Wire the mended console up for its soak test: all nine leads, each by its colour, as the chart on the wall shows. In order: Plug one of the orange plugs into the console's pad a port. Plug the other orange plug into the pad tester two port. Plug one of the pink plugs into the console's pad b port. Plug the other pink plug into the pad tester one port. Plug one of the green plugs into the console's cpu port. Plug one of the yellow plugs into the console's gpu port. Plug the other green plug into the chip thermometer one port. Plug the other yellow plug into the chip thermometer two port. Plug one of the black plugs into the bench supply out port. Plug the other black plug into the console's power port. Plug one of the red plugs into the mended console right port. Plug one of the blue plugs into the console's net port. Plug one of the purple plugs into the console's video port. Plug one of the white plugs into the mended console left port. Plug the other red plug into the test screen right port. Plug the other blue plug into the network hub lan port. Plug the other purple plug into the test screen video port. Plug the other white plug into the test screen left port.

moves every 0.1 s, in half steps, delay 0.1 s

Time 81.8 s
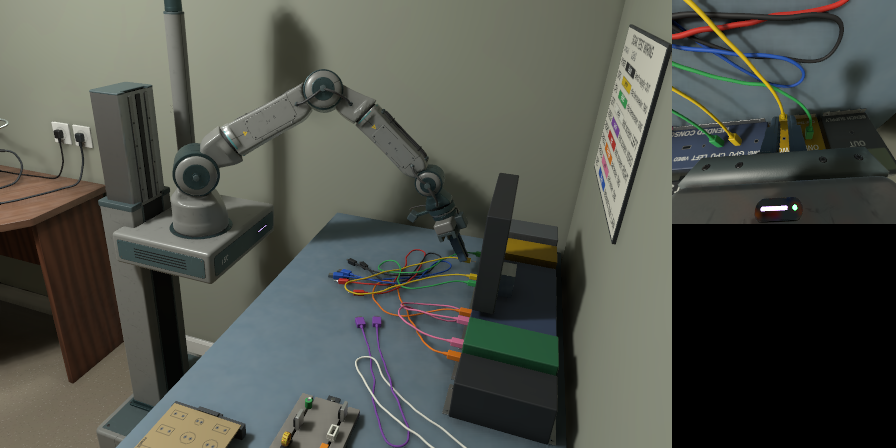C525 R586668555547586482536500593011e488568585

R520494486
R519498490
R516500493
R516500493
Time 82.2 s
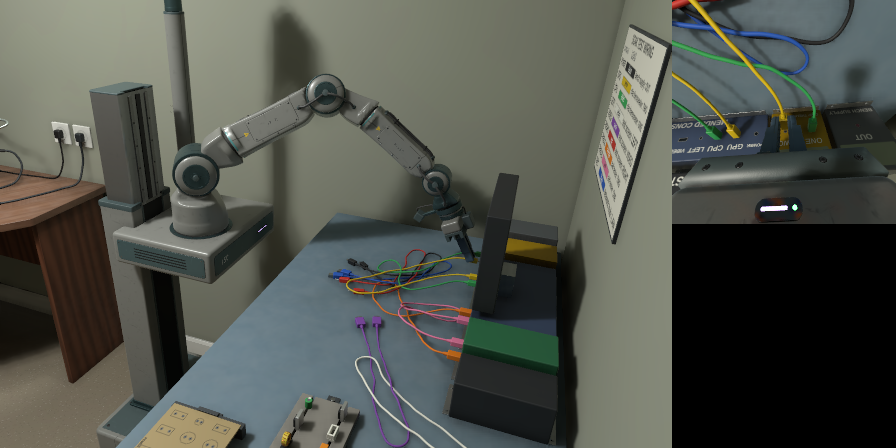C525 R589667553546587481536501593011e490570584

R518500492499500498500
R520498492
R523498491
R525498491499500496500
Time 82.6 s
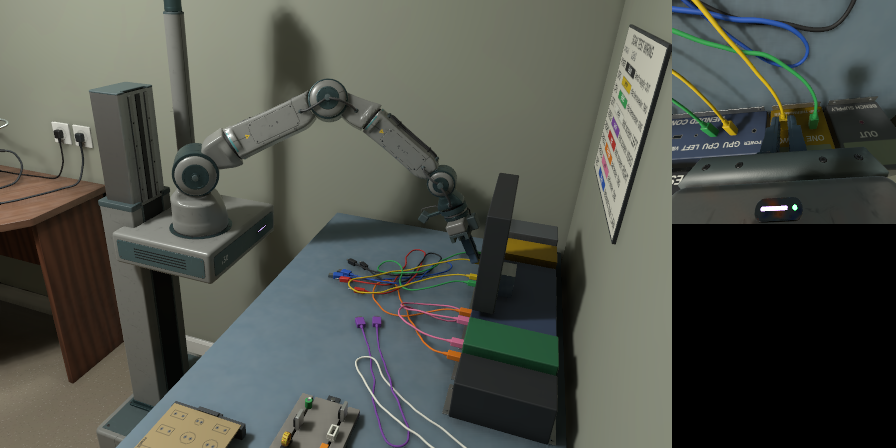C525 R592667552545587481536502593011e492573583

hold
hold
R504498499499498496500
R498498501500498498500
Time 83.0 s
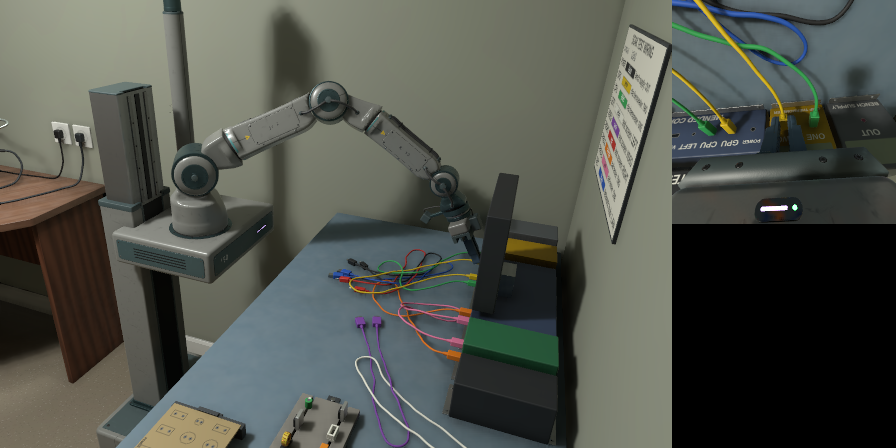C525 R593667551546587481536501593011e492574583

R495498503
hold
hold
R496498501500500502510
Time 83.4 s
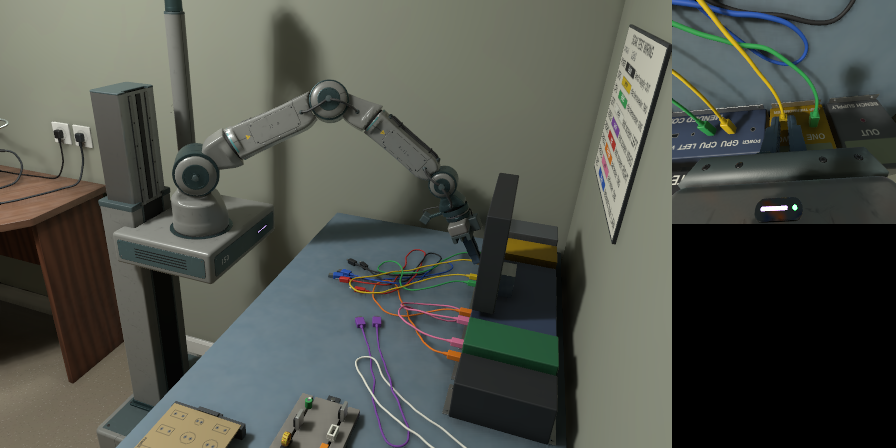C525 R593667551547586481535501594011e492573583

R496498501500500502507
hold
hold
R498496500
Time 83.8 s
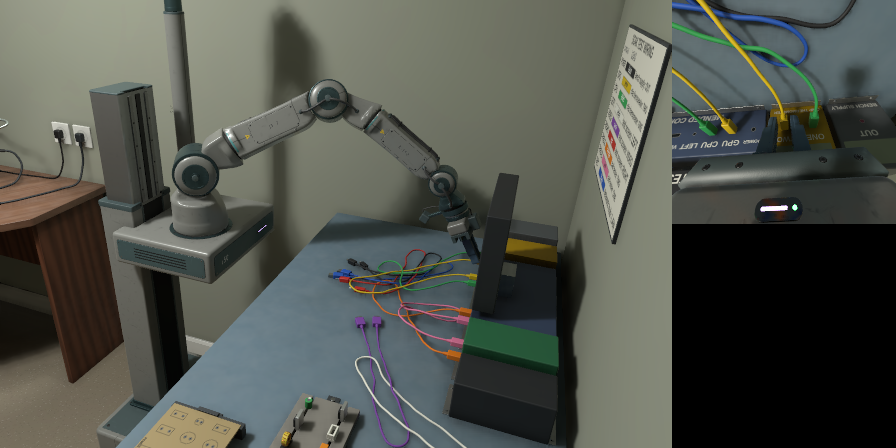C525 R592667551546587481535501594018e492573583

R489476504
R475452511500498498500
R455438516500484498500
R440440519500466500500
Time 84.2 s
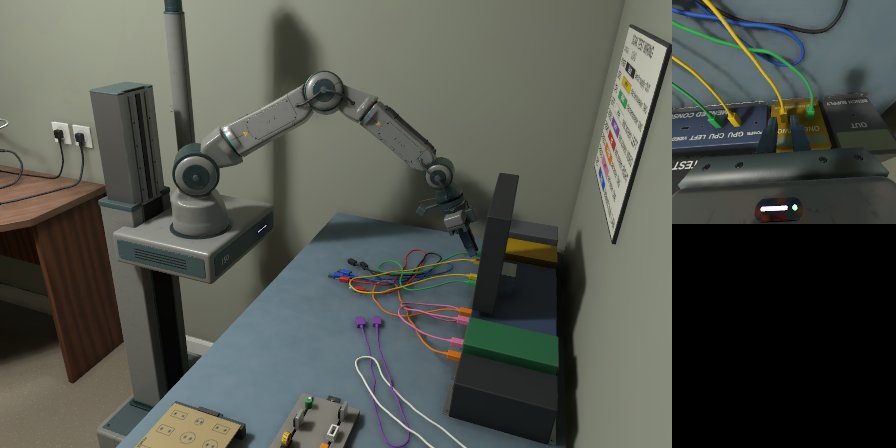C525 R587659554548586484531501595018e486563583

R439462514500450500500
R444484511500440500500
R448496510502436499500
R450496511502434499500
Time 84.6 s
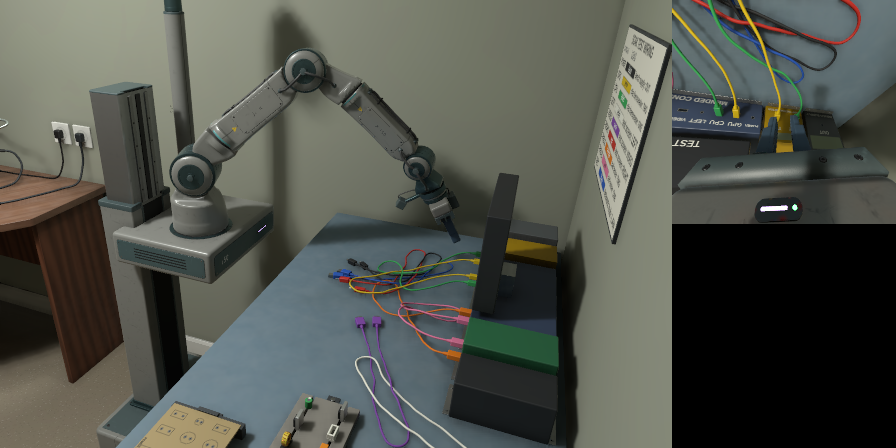C525 R575654557550587503491501600018e476550563

R448496510502432499500
R448498510502432499500
R447498508502434499500
R445498508502434499500
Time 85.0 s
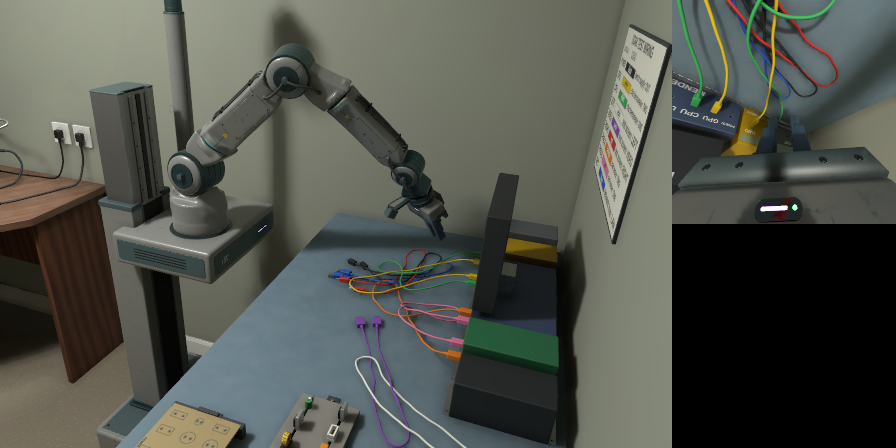C525 R564654559543586526446502584018e469549541

R443500507502432499500
R443502507502432500500e486518445
R443502505502434500500
R443502507502434500503
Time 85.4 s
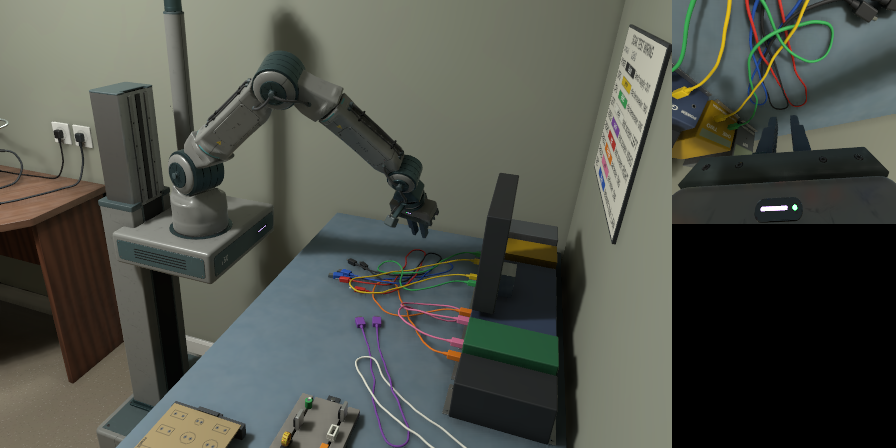C525 R553654561528586542416501554018e466552531

R442502503502434500500
R440502502502434500500
R442500503502436500500
R440502502500436500500
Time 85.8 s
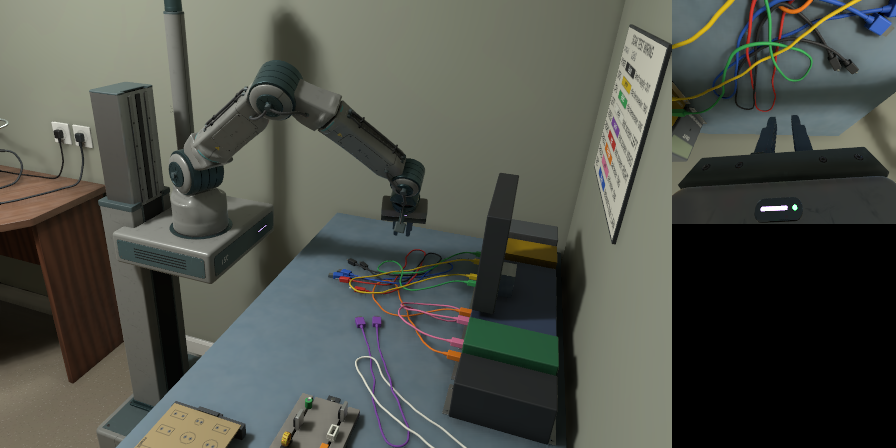C525 R539655562502586551400500502021e465556523

R440502502500434500500
R440502500500434500500
R441504498502436500500
R441510498502438500500
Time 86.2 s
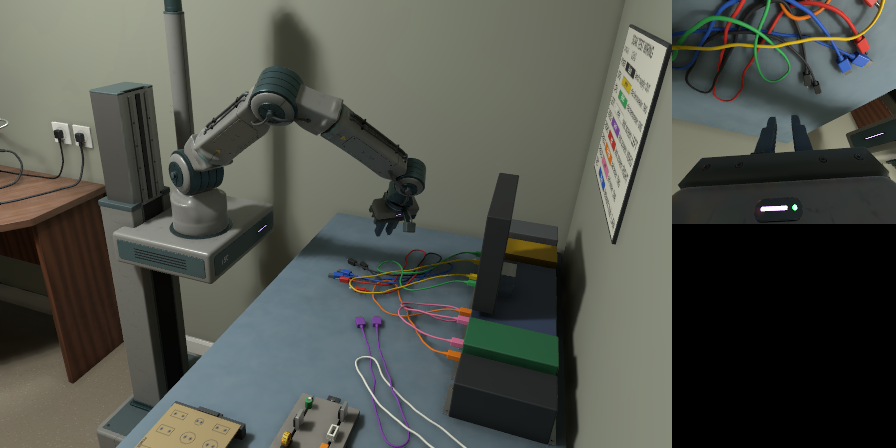C525 R528655562480586547408501461021e466558522

R436526499500444500500
R436544501500454502500
R448550502500472502500
R465544500500488500500
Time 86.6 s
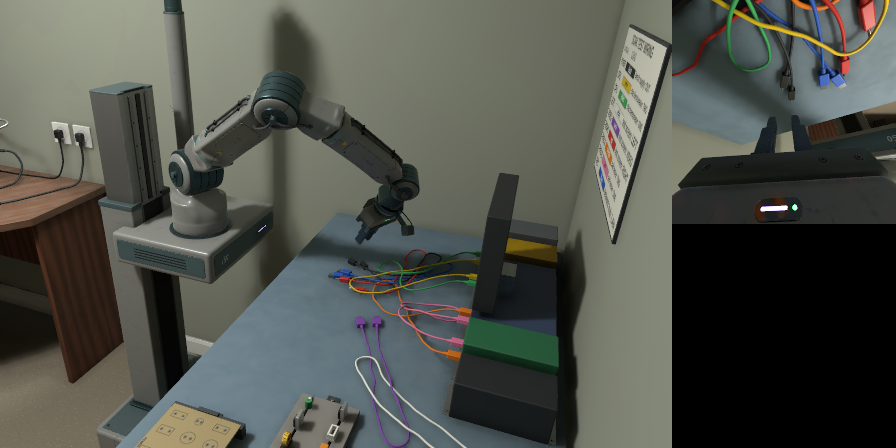C525 R514663562463585537430500429021e468561521

R482526500
R492510500500498500500
hold
hold
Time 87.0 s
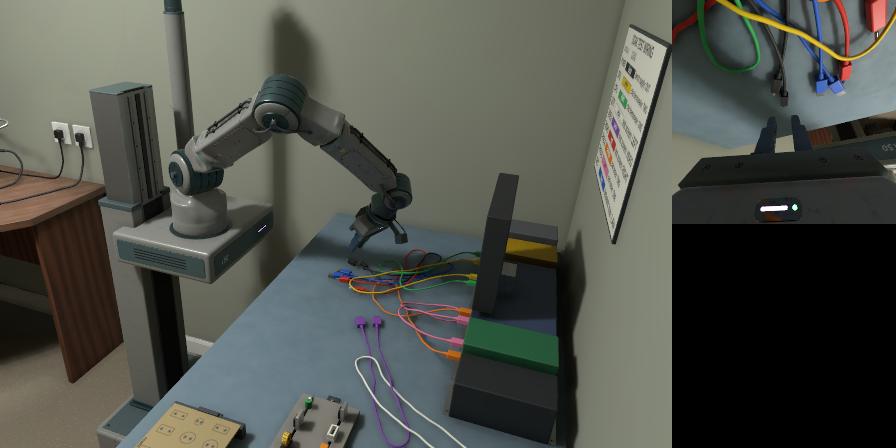C525 R511667562462585536432500427021e468562520

R499526498493496494503
R495550497488492489500
R496556499490494489500
R498546500
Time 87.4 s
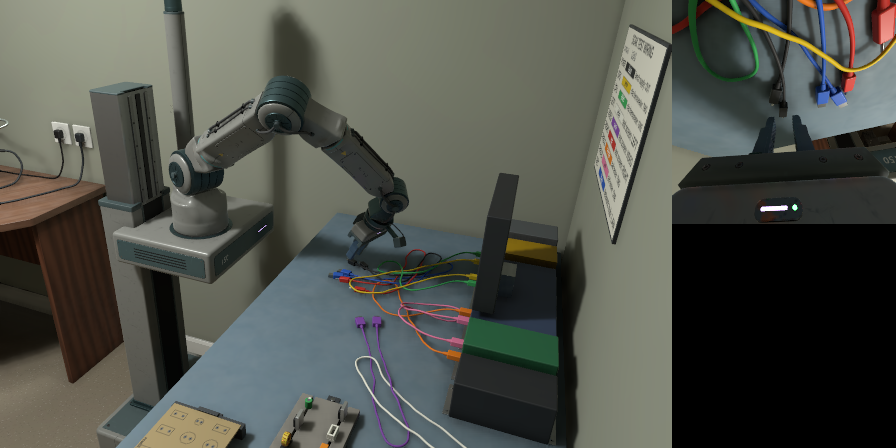C525 R510674562465589530434500425024e469563521

R499528498
R500510500500500500476
hold
hold
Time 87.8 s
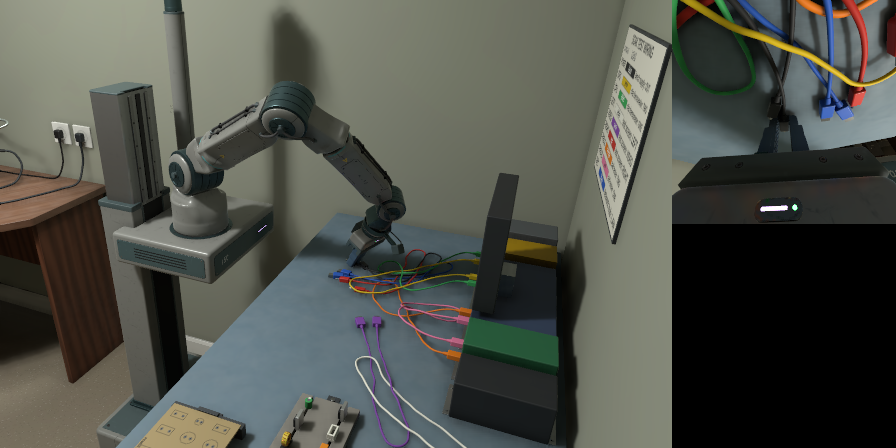C525 R510678562466589529435500424012e471565521

hold
R500494500
R504472499
R511444498500506500500
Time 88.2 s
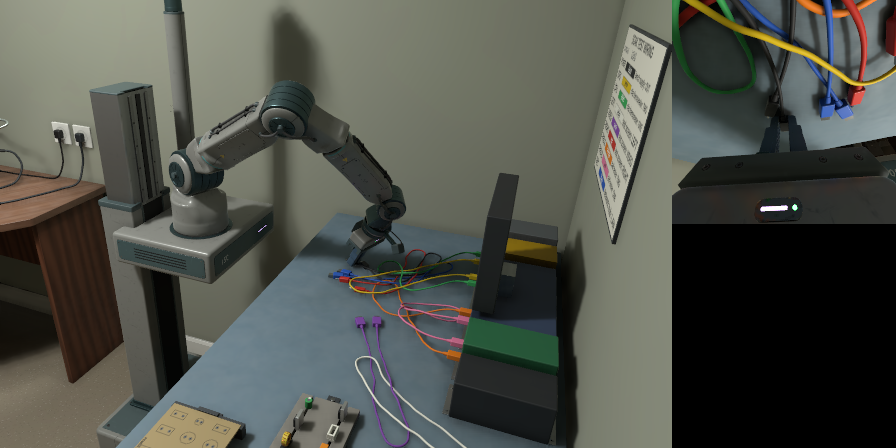C525 R511676562466589529434500424012e470564521

R523416505500522500500
R538406515500538500500
R552424523501552502500
R563452527501562502500
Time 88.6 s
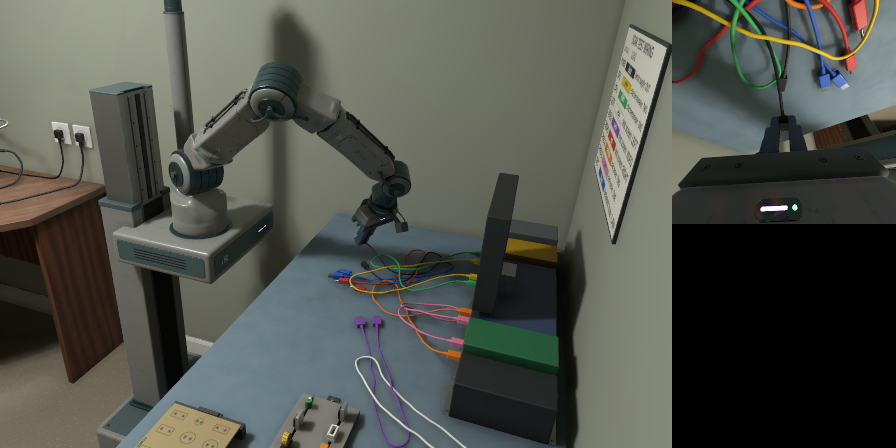C525 R517660564473590535421500439012e465556523

R567480530501568502500
R567494528502568500500
R566500526502566500500
R568500526502566500500
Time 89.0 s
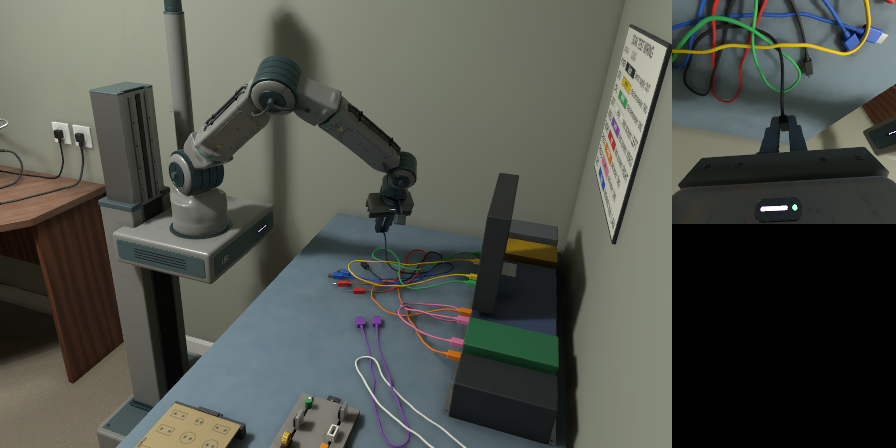C525 R533656570494589545401499489012e466554528

R568500526502568500500
R566500524500568498500
R565502521500566498500
R565502521500566500500
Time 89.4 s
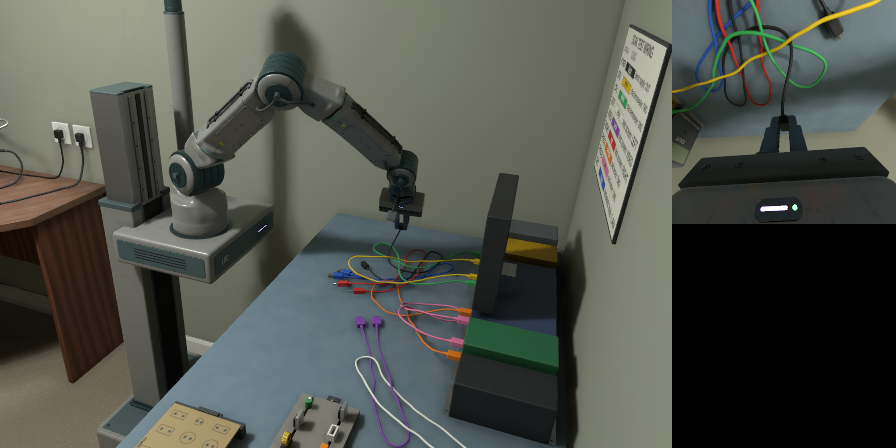C525 R547656575517588543408500538012e468552535

R567502520500568500500
R565502519500568500500
R563502519500566498500
R563502519500566500500
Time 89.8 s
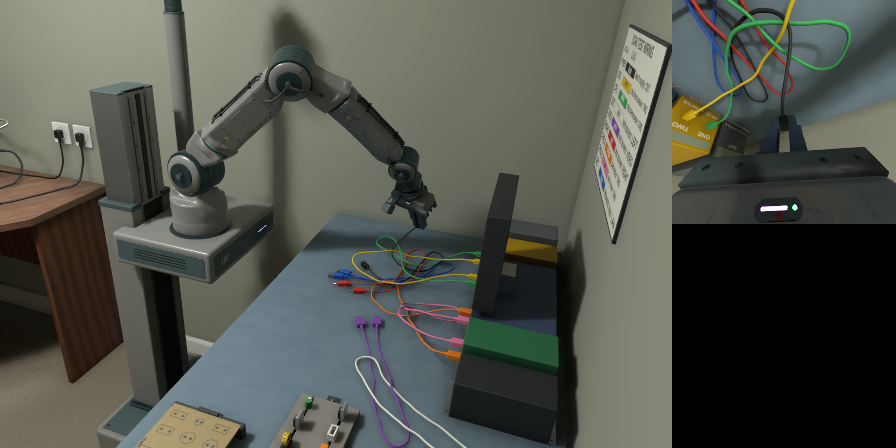C525 R561657579537588531437499578012e472550549

R563504519500568500500
R561504519498568500500
R560504516498568500500
R560504516498568500500
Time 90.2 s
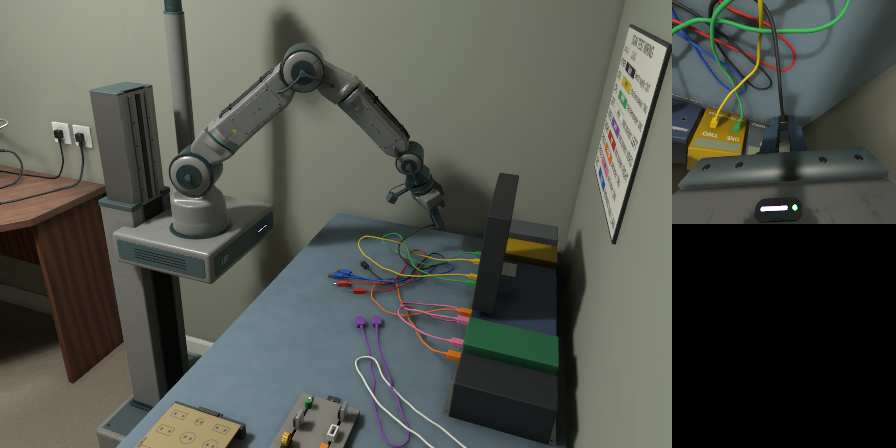C525 R574657582547587510482499598012e478551574

R560508514498566500500e521556649
R561512512496564499500e523576637
R565528505496552499500e534592600
R565546495498540500500
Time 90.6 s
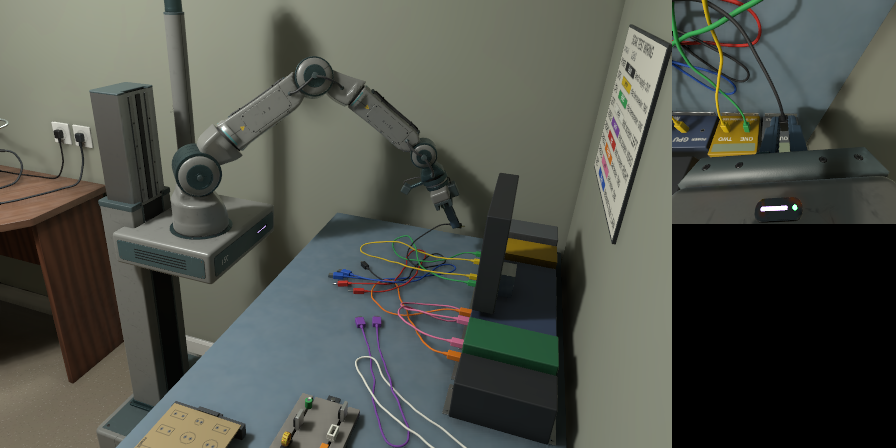C525 R586658585548587490522499598012e481561595

R554554488500524500500
R538546488500510500500
R518524492
hold
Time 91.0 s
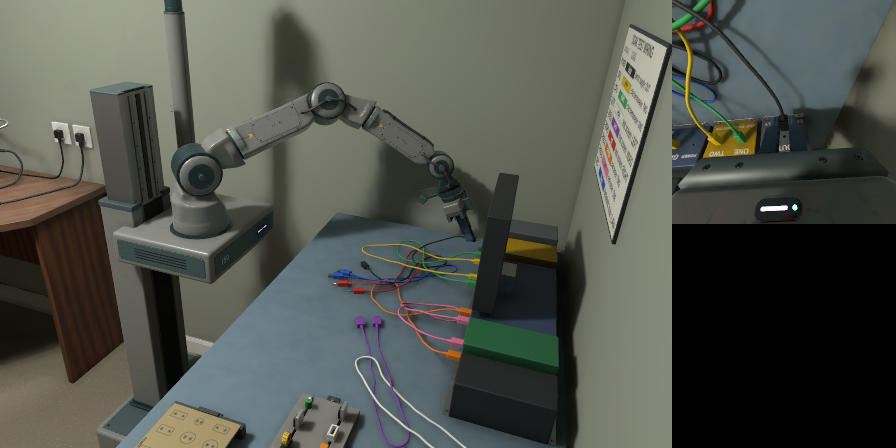C525 R597668583546587482536500593012e490579602

R500500500
hold
hold
hold
R512496493497500497500
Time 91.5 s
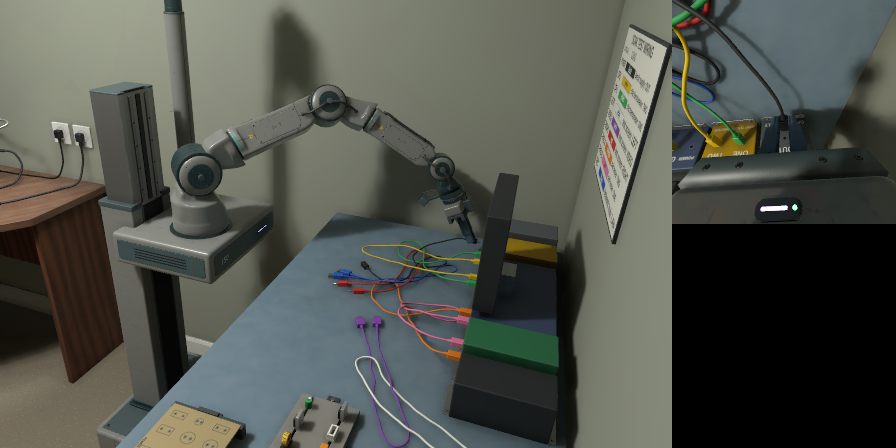C525 R597668583546587482536500593012e490580602

R522494487495500495500
R524498487
R518500492499500498500
R514500493
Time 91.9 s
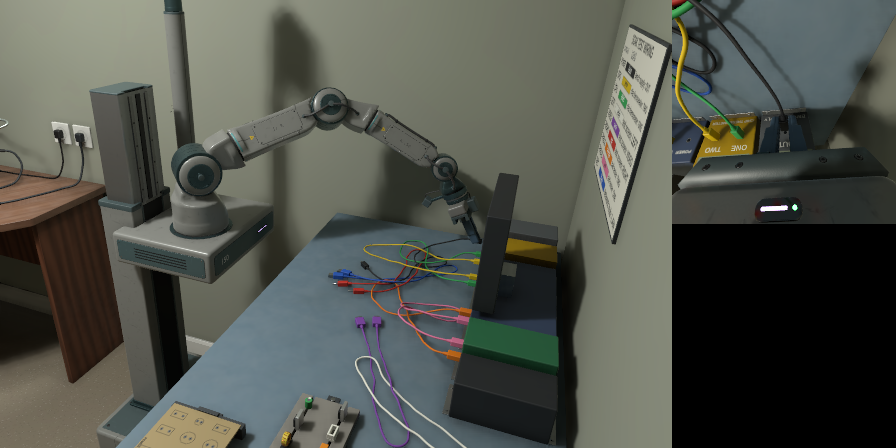C525 R600667581548585480536501593012e492583601

R514498493
R516500493500500498500
R518498494
R520498492499500496500
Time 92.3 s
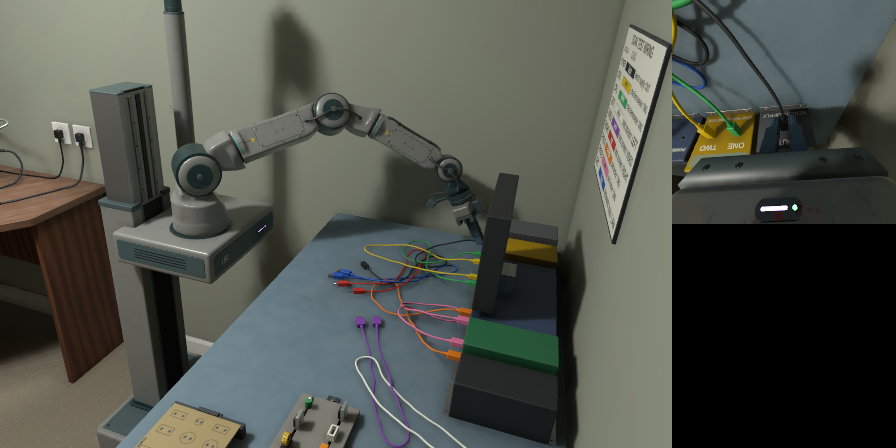C525 R603668580548585480536501593012e493586600

R522498493
R522498493
R513498497
R504498499
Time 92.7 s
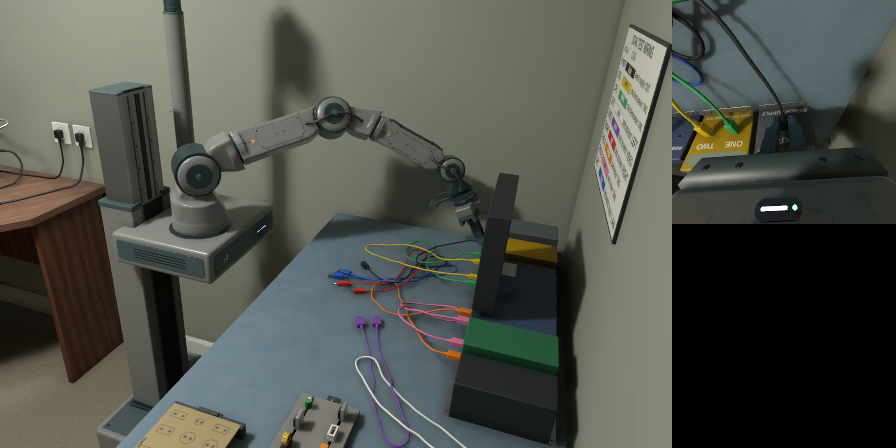C525 R604668580548585480536502593012e494588599

R497498503500500498500
R495496503
hold
hold
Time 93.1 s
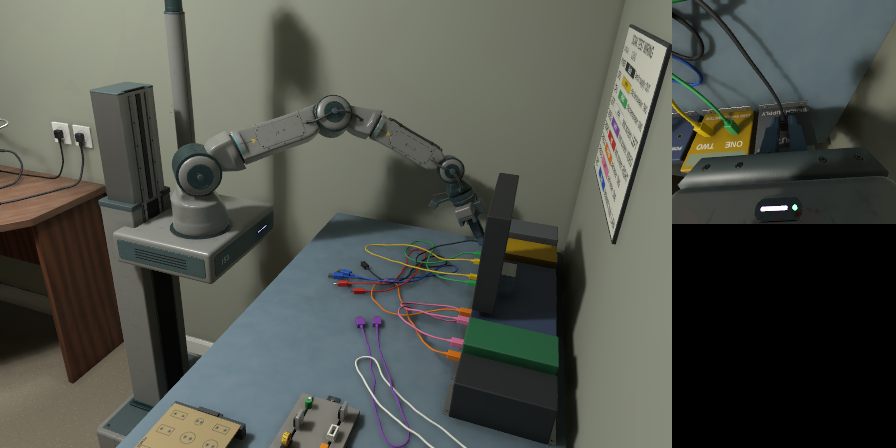C525 R604668580549585480536501593012e494586599

R496496499500500500510
R496496499500500500507
hold
R498500501
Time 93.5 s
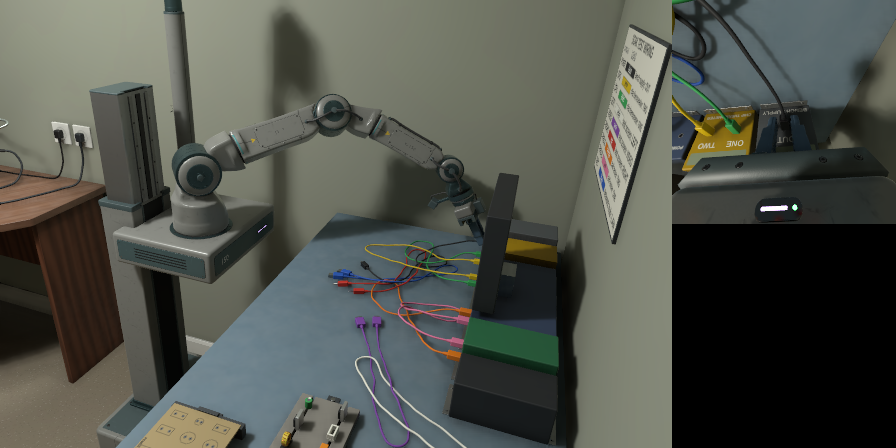C525 R604667580549585480536501593019e494586599

R498498501
R488476506
R473450508500498500500
R451438509500482500500
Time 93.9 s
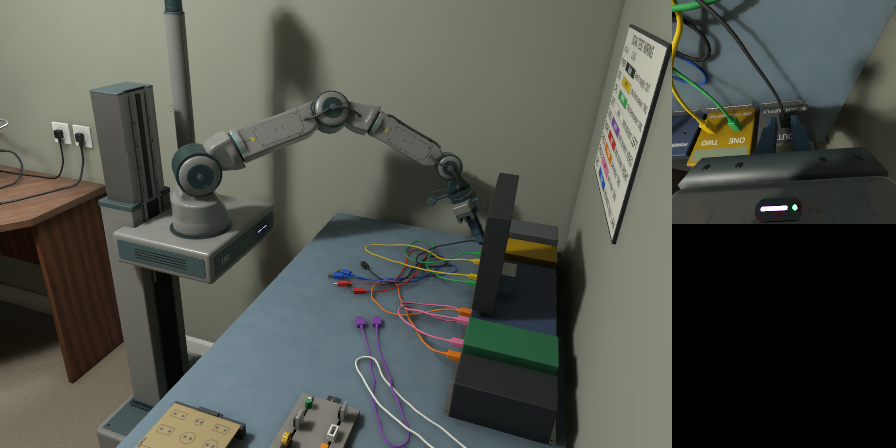C525 R601662581549585480536501593019e491580601

R432442502500462502500
R426462491500446502500
R429484485500438500500
R434496483500432500500
